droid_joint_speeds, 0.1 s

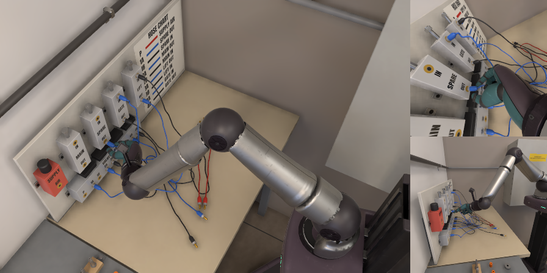R joints 8 58 14 83 74 -57 39, 731 -148 191, 89 -24 -39, -33 -92 -21, 9, tips 15 30 124, 15 65 126, 6 44 75, -11 41 65, -22 39 60. Torso joints 789. Base. Camera 245 507 1280, 16 -57 -80, -96 -27 0

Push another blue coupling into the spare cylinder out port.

[0.00, 0.03, 0.00, -0.06, 0.01, 0.01, -0.03, 0.91, 0.000, 0.000, 0.000, 0.000, -0.011, -0.001, 0.000, 0.000, 0.000, 0.000, 0.000, 0.000, 0.000, 0.000, 0.000, 0.000, 0.000, 0.000, 0.00]
